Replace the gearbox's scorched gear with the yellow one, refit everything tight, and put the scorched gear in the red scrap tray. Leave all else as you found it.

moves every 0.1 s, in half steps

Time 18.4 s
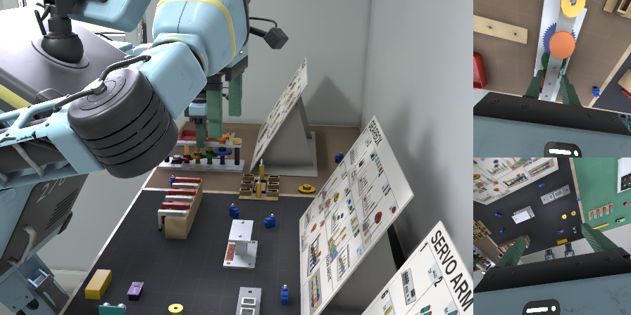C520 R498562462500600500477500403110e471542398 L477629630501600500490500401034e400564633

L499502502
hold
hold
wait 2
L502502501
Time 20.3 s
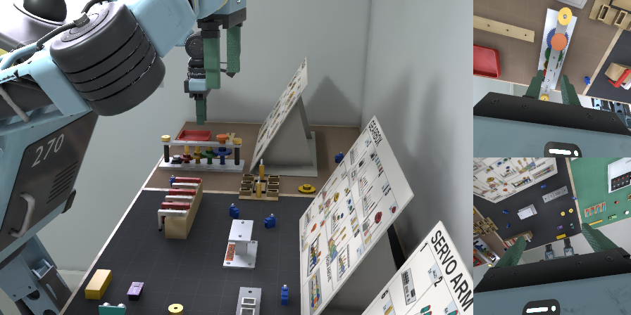C520 R497542462501600500477500403110e467523400 L477611630502600500490500401034e405526633

R498458499500500497500e486458505 L500460500e506444505
R500464500e486462505 L500462500e505448506
R500462500e485462507 L502460501501500498500e505448506
R500462500e483462510 L499462502e504448508
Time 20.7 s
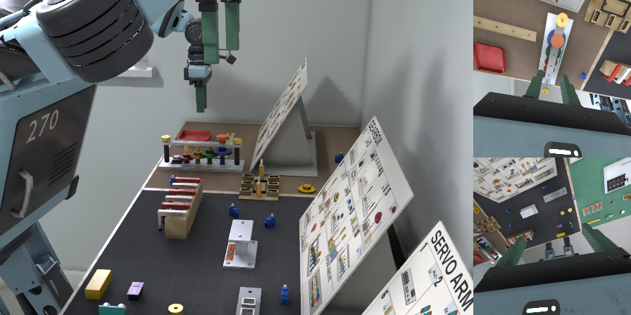C520 R497533462503600499477500403110e464514402 L478602630502600500490500401034e406514634

R503468500500500503500e480464510 L497466500e509450511
R503480500e476466510 L499474502500500503500e514456515
R506498499500500503500 L499490502e519468508
R506508499 L500502500500500503500e516482499
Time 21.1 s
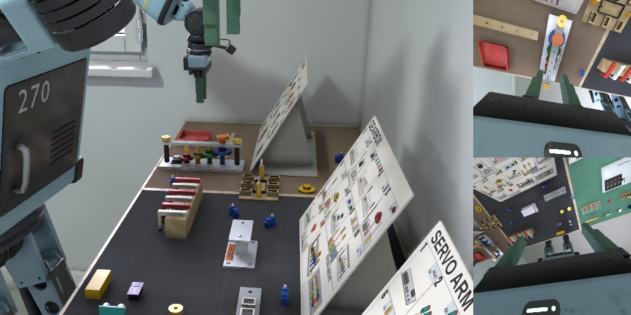C520 R498528462501600500477500403110e460507404 L477596631501600500490500401034e409505637

R504510498
L500494500
hold
R497496500500500500500
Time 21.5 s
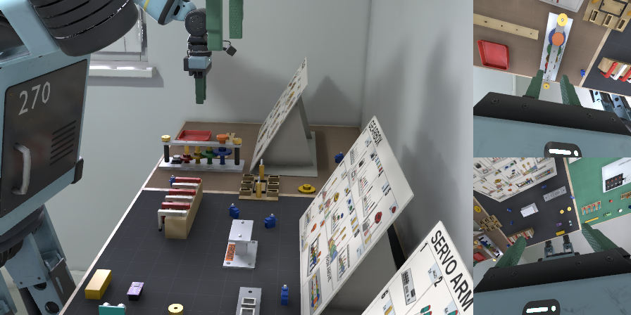C520 R498529462501600500477500403110e461509403 L477597630500600500490500401034e410504636

L507504497500500500516
L517508497
L534518497
L554532497
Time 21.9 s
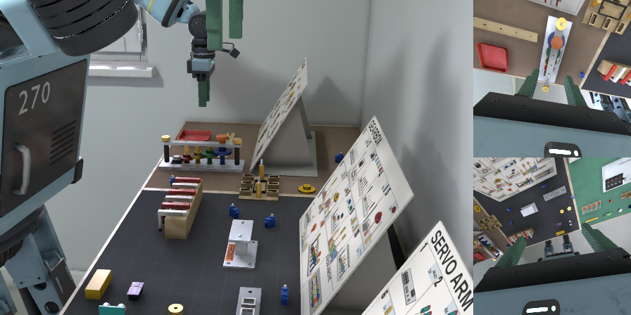C520 R498529462500600500477500403110e461509403 L481599630500600500490500401050e413507637

L561548494
L552560493
L535558496
L516542499
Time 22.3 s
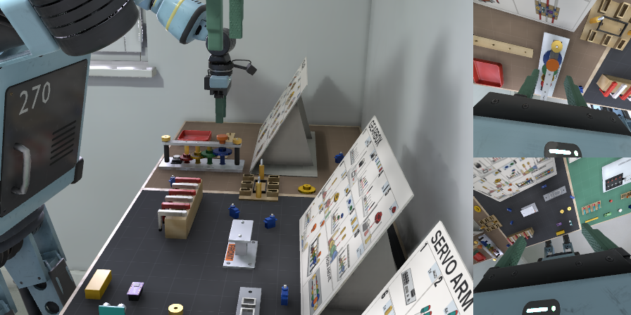C520 R498529462500600500477500403110e461509403 L492611629500600500490500401050e426517639

L502522501
L500508500
hold
hold
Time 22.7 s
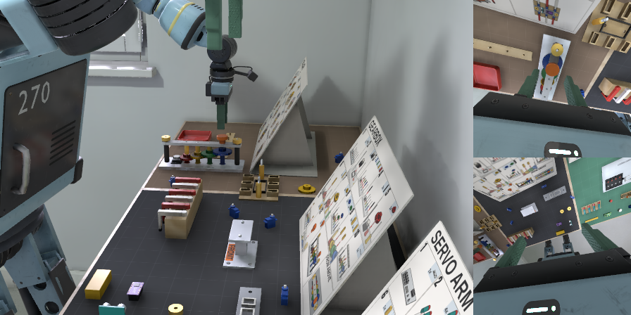C520 R498529462500600500477500403110e461509403 L492614629500600500490500401050e427518639

L500498500
hold
hold
hold
L500508500
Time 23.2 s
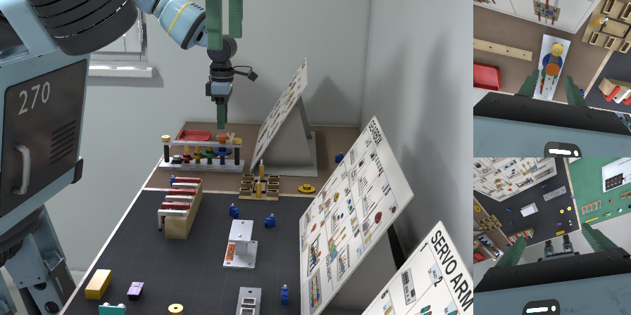C520 R498529462500600500477500403110e461509403 L492614629500600500490500401050e427518639

L500520500
L498532499
L498538499
L498534499
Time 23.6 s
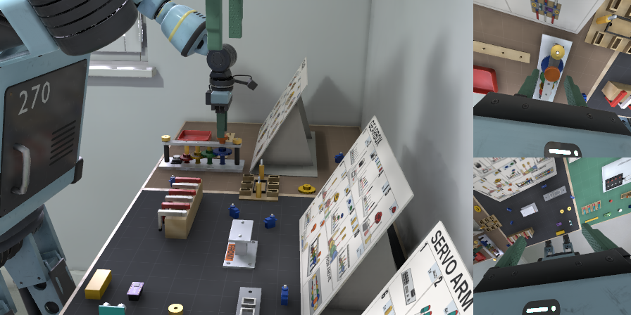C520 R498529462500600500477500403110e461509403 L492621628500600500490500401050e429521639

L500524500
L500512500
hold
hold
L500500500500500500470
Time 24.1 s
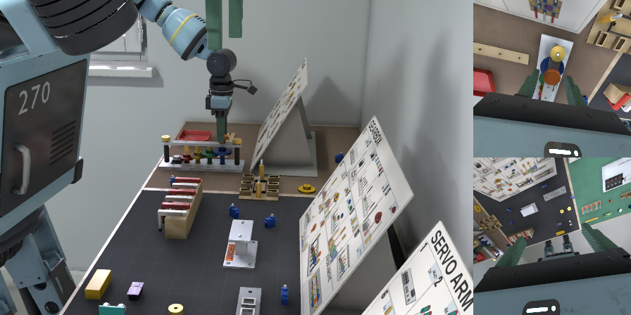C520 R498529462500600500477500403110e461509403 L492624628500600500490500401050e431522639

hold
hold
hold
L500498500
L500494500
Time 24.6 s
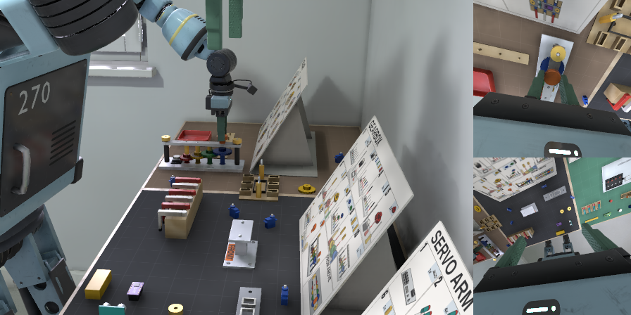C520 R498529462500600500477500403110e461509403 L492624628500600500490500401030e431522639

L500490500
L500486500
L500488500
L500494500
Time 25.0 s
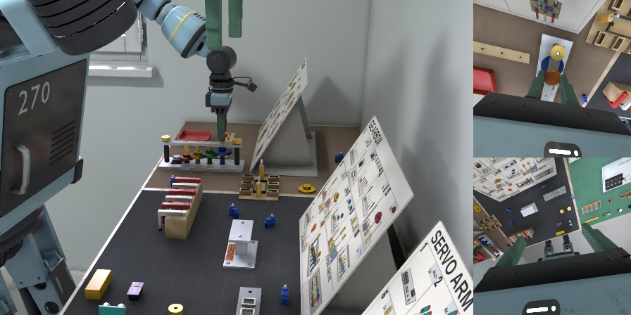C520 R498529462500600500477500403110e460508403 L492622628500600500490500401030e430521639

hold
hold
hold
L500490500
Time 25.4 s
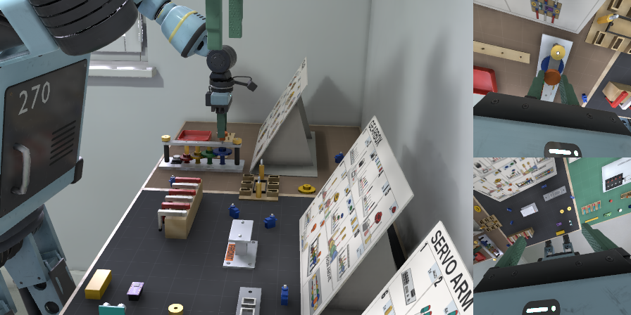C520 R498529462500600500477500403110e461509403 L492621629500600500490500401030e430521639

L500478497500502500500
L502474487500510500500
L504476474500520500500
L511486451499528502500
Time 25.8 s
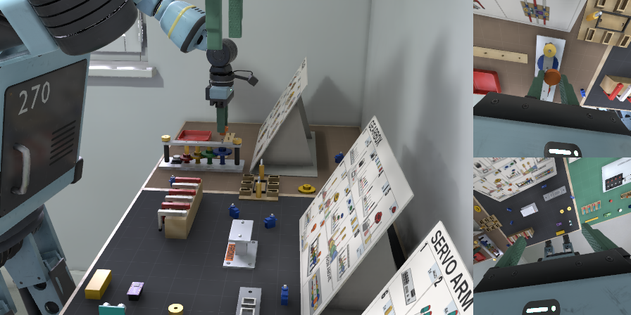C520 R498529462500600500477500403110e461509403 L492616624500600500479500402030e428519639

L513498431499534502500
L514514419500538500500
L515528422500538500500
L511552441500538500500
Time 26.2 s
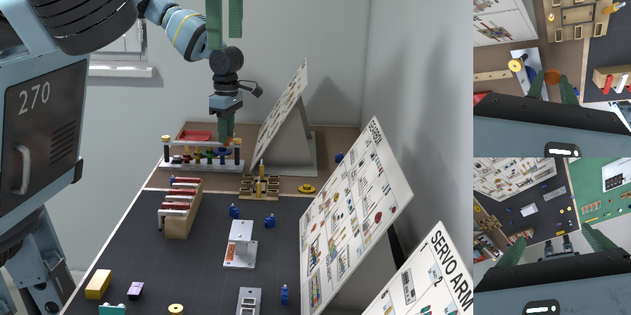C520 R498529462500600500477500403110e461509403 L495620608500600500453500412030e435525638

L507574463500538500500
L503584482500532500500
L502580494500524500500
L500562500500512500500
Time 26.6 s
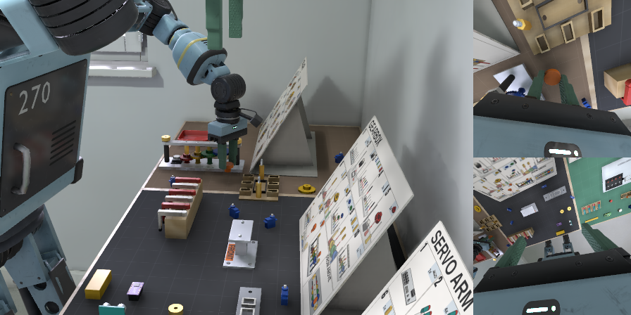C520 R498529462500600500477500403110e461509403 L496638604499600500435499424030e442536636

L499542502
L500528500
L500518500
L500510500
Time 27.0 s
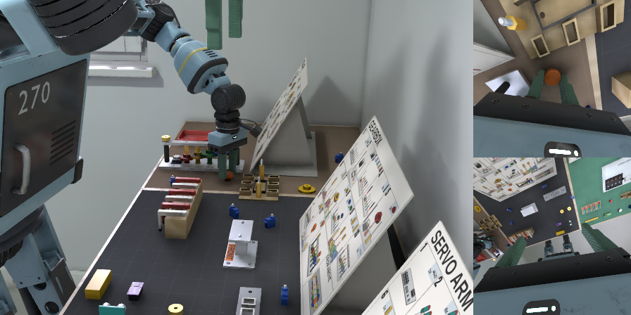C520 R498529462500600500477500403110e461508403 L496643604500600500435500424030e444540635

hold
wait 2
L500502500
L500500500500500500514
hold
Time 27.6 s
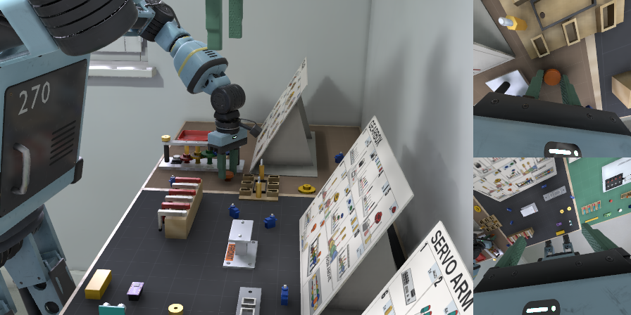C520 R498529462500600500477500403110e461509403 L496643604500600500435500424041e444540635

hold
hold
L500496500500502500500
L500488500500510500500
L500472500500520500500
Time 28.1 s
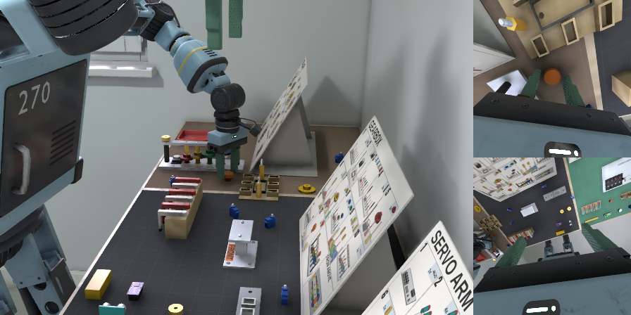C520 R498529462500600500477500403110e461509403 L496642604500600500432500426044e443540636

L500448500500530500500
L499426502500534500500
L503418507500536500500
L505426521499538502493
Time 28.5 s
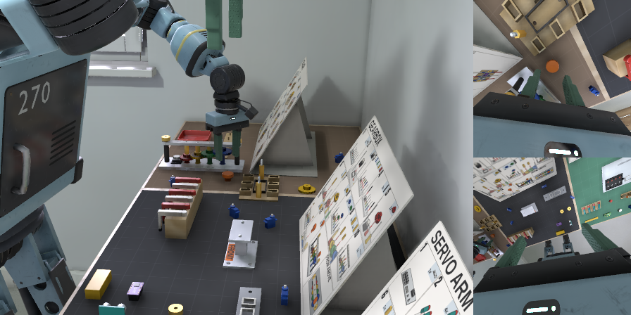C520 R498529462500600500477500403110e461508403 L496627605500600500416500445044e439531637

L513450547499538502500
L521472570500538500500
L521486580500538500500
L520492578500536500500
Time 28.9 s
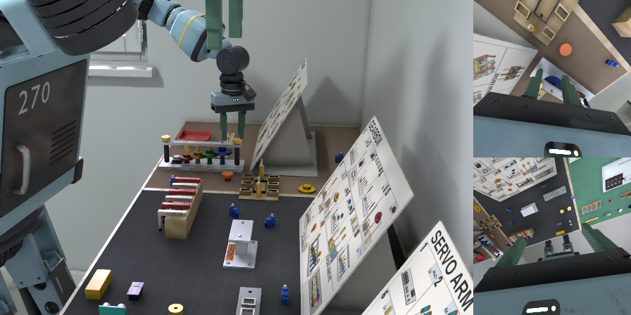C520 R498529462500600500477500403110e461509403 L500620618500600500404500471037e436526638

L517496559500532500500
L511498535500524500500
L505500516500514500500
hold
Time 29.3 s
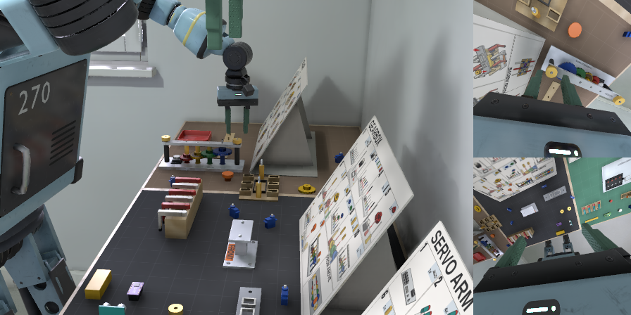C520 R498529462500600500477500403110e461509403 L502619627500600500401500489037e436526638

hold
hold
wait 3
L500506500500498500500
L500514500
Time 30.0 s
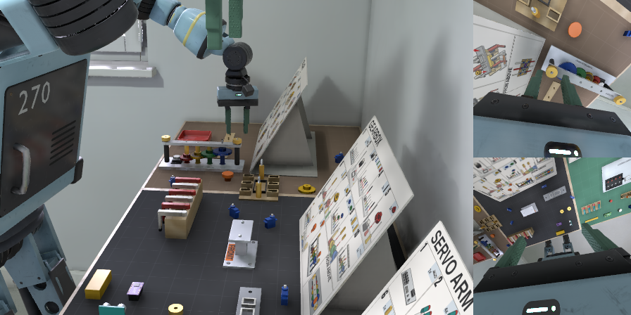C520 R498529462500600500477500403110e461508403 L502620627500600500401500489037e436527638

L500522500500496500500
L500526503500494500500
L500524503500494500500
L500518500500496500500
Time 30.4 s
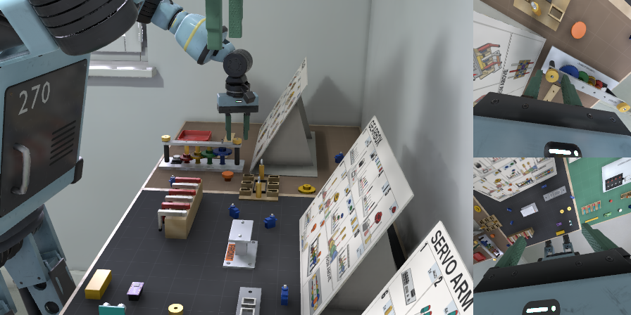C520 R498529462500600500477500403110e461509403 L503625628500600500401500485037e438529638

hold
L500502500
L500500500500500500476
hold
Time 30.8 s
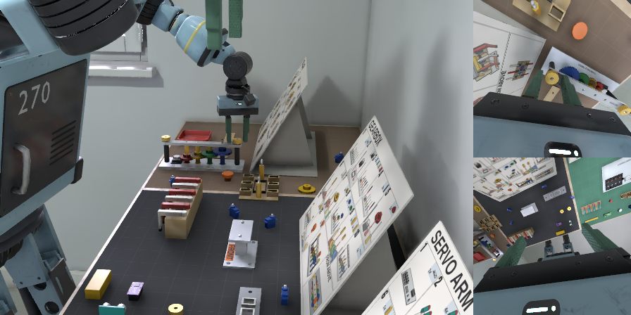C520 R498529462500600500477500403110e461508403 L503626627500600500401500485029e438530638

hold
hold
L500500500500492500500
L500500500500454500500
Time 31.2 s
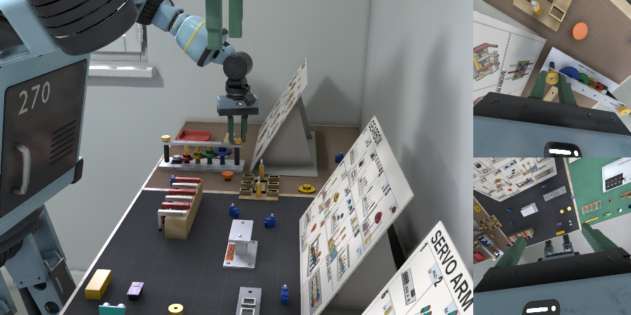C520 R498529462500600500477500403110e461509403 L503626627500600500402500482024e438530638

L500500500500414500500
L500500500502398501500
L499500502502394501500
L499500502500392500500
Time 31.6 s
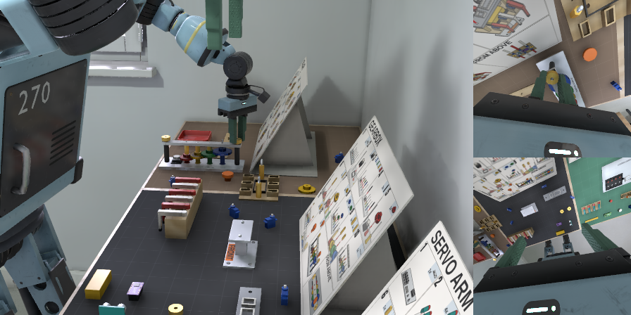C520 R498529462500600500477500403110e461509403 L503626627500600500437500422023e438529638

L500500500501392498500
L500500500503394500500
L500500500500394500500
L500500500500392500500
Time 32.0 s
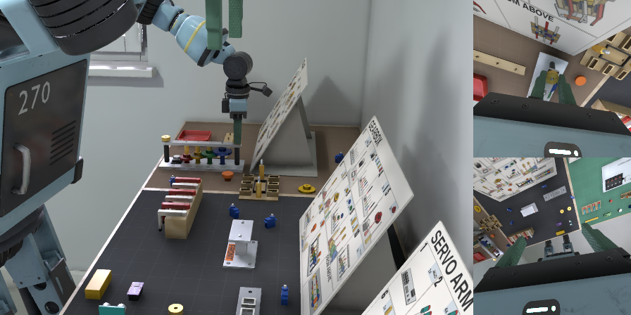C520 R498529462500600500477500403110e461509403 L503626627500600500513500401023e438529638

L500500500500392500500e496504502
L500500500503394500500
L500500500503394500500
L500500500500392500500
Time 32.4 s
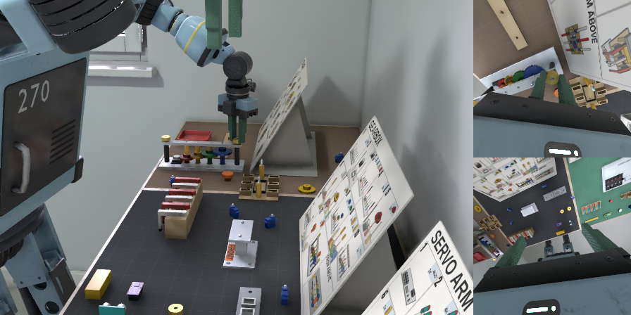C520 R498529462500600500477500403110e460508403 L503626627500600500581500441023e438530638

L500500500500392500500
L500500500500394500500
L500500500502394501500
L500500500502392501500
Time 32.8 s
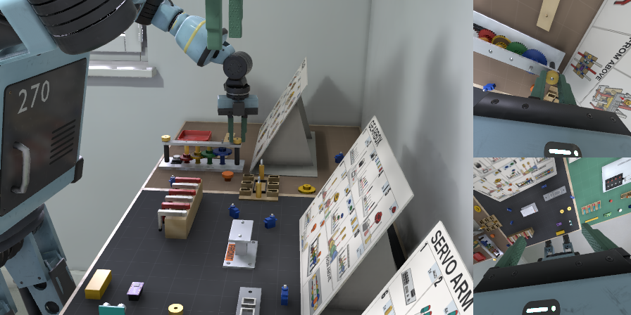C520 R498529462500600500477500403110e460508403 L503626627500600500598500518023e438530638

L500500500502392501500
L500500500502394501500
L500500500503400500500
L500500500501438498500
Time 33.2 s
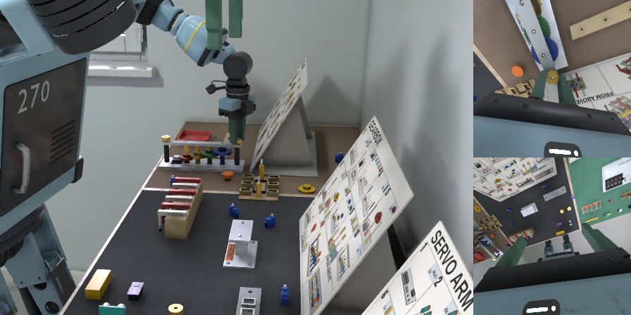C520 R498529462500600500477500403110e460508403 L503626627500600500556500583023e438530638

L500500500500478500500
hold
hold
L500500500500500500515
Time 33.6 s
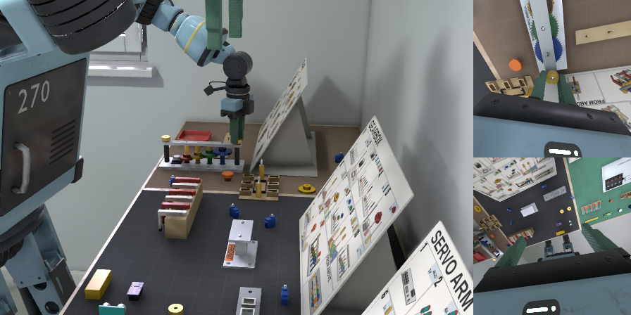C520 R498529462500600500477500403110e460508403 L503626627500600500548500588023e438529638

L500500500500500500511
hold
hold
L500500500500508500500
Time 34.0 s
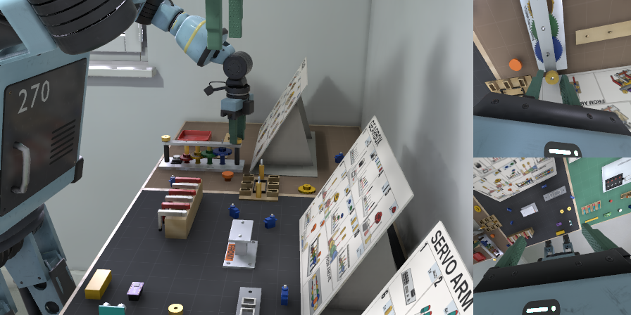C520 R498529462500600500477500403110e460508403 L503626627500600500548500588034e438529638

L500500500500546500500
L500500500500586500500
L500500500500606500500
L500500500500608500500
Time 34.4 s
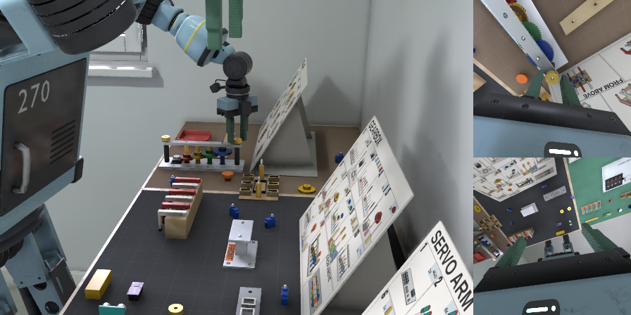C520 R498529462500600500477500403110e460508403 L503626627500600500586500550034e438529638

L500500500499608502500
L500500500499608502500
L500500500497608500500
L500500500498610499500
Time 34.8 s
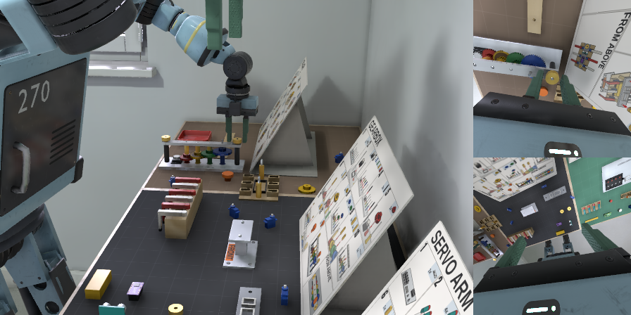C520 R498529462500600500477500403110e460508403 L502626627500600500596500471034e438529638

L500500500500610500500
L500500500500608500500
L500500500499608502500
L500500500499608502500
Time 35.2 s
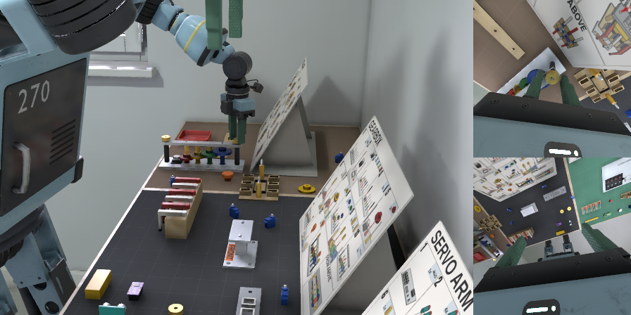C520 R498529462500600500477500403110e460508403 L502626627500600500544500410034e438529638

Re502500501 L500500500500608500500e497508500
L500500500500608500500
L501500498498612499500
L500500500499610502500
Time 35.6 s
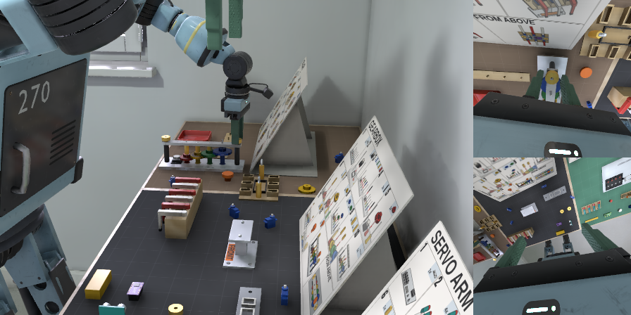C520 R498529462500600500477500403110e460508403 L503626627500600500464500407034e437530638

L500500500500608500500
L500500500500608500500
L499500502500610500500
L500500500499610502500
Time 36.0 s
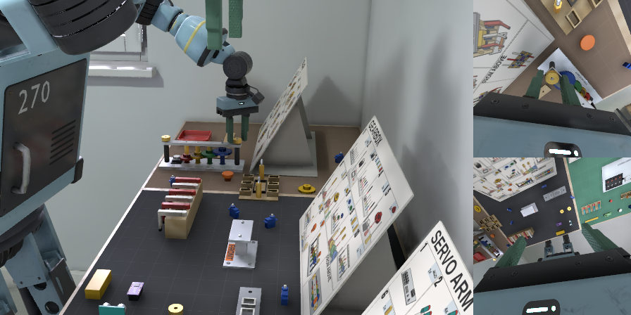C520 R498529462500600500477500403110e460508403 L503626627500600500411500454034e438530638

L500500500499608502500
L500500500500608500500
L500500500500608500500
L500500500498608499500
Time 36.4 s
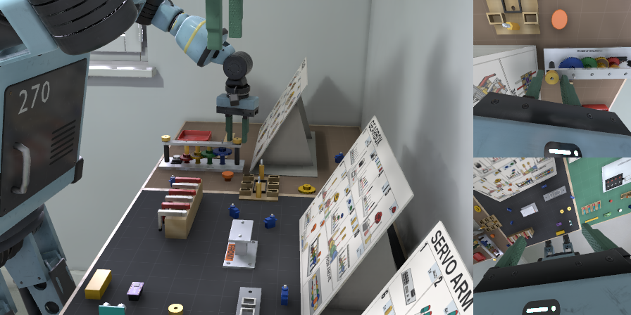C520 R498529462500600500477500403110e460508403 L503626627500600500410500543034e438530638

L500500500498608499500
L500500500500608500500
L500500500500608500500
L500500500499602502500
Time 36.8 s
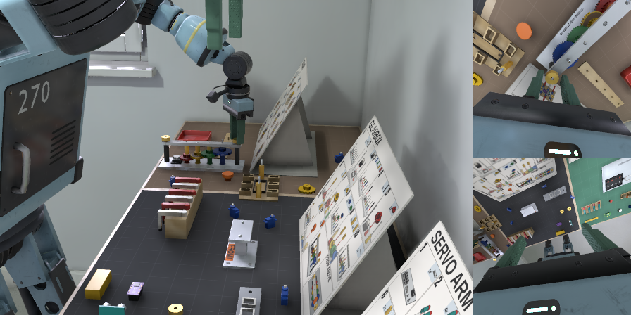C520 R498529462500600500477500403110e460508403 L503626627500600500470500595034e438529638

L500500500500564500500
L500500500500522500500
hold
hold
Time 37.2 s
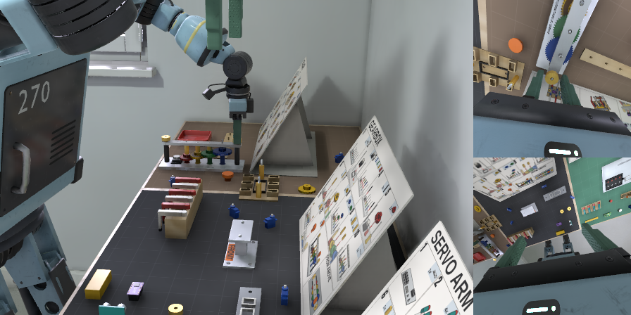C520 R498529462500600500477500403110e460508403 L502626627500600500498500600034e438529638

L500500500500500500479
hold
hold
hold
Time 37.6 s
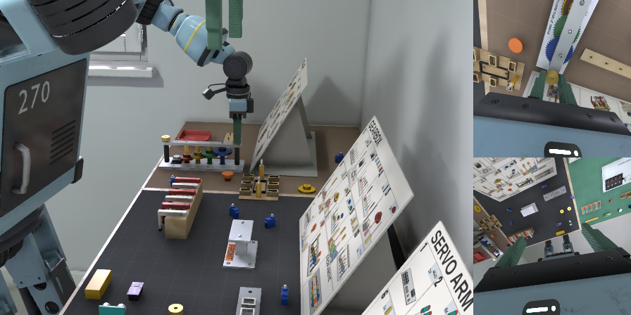C520 R498529462500600500477500403110e460508403 L502626627500600500498500600024e438529638

L500500500500492500500
L500500500500454500500
L500500500500412500500
L500500500500394500500
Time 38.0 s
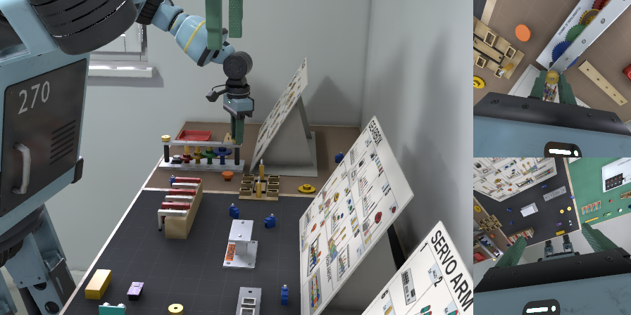C520 R498529462500600500477500403110e460508403 L502626627500600500455500589024e438529638

L500500500501392498500
L500500500503392500500
L500500500502392501500
L500500500502392501500
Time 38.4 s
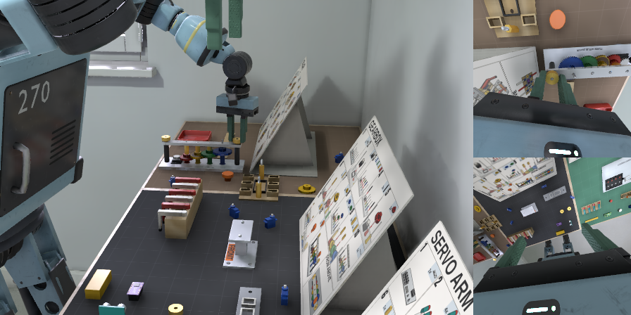C520 R498529462500600500477500403110e460508403 L503626627500600500404500528024e438529638

L500500500502392501500
L499500502502392501500
L499500502500390500500
L499500502500390500500
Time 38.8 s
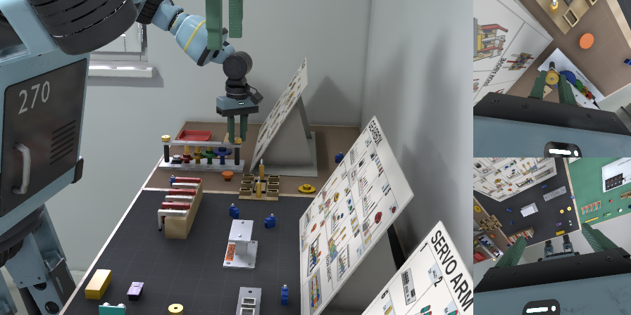C520 R498529462500600500477500403110e460508403 L503625627500600500414500449024e438529638

L500500500502392501500
L500500500502392501500e499506502
L500500500500390500500
L499500502500390500500
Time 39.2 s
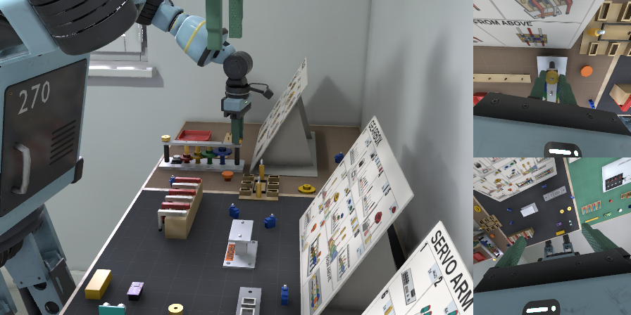C520 R498529462500600500477500403110e460508403 L503625627500600500479500402024e438530638

L499500502501392498500
L500500500503392500500
L500500500502392501500
L500500500502392501500
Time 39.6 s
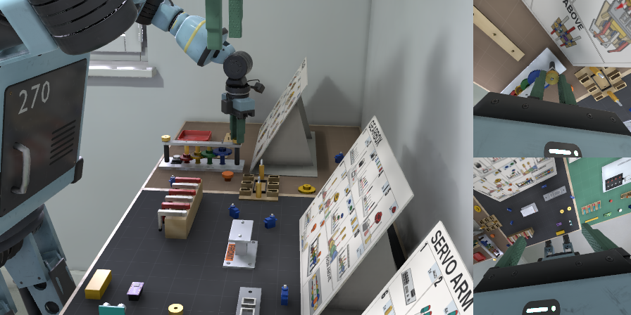C520 R498529462500600500477500403110e460508403 L503625627500600500557500418024e438530638

L500500500502392501500
L500500500503392500500
L500500500503390500500
L500500500502390501500
